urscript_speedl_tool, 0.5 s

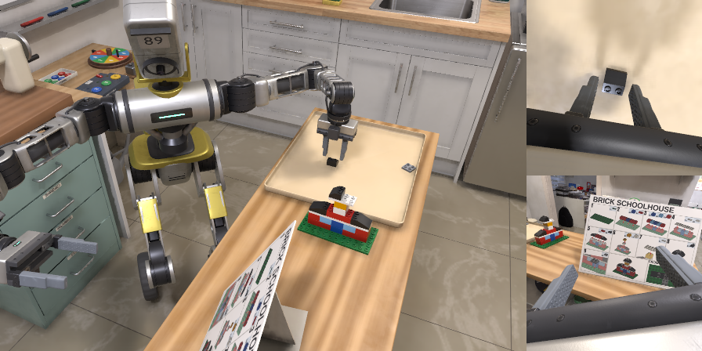R -330 606 520, 99 7 -10, -7 -33 -94, 110. L 225 777 1113, 0 100 0, 91 0 -42, 44. Base. Camera 818, 0 61 79, 100 -1 0

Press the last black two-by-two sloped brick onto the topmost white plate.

speedl(in_tool([0.000, 0.000, 0.000, 0.00, 0.00, 0.00]), a=5) # right
rq_move(0) # right
speedl(in_tool([0.000, 0.001, 0.037, 0.00, 0.00, 0.00]), a=5) # left
rq_move(153) # left
set_base([0.000, 0.000, 0.000])
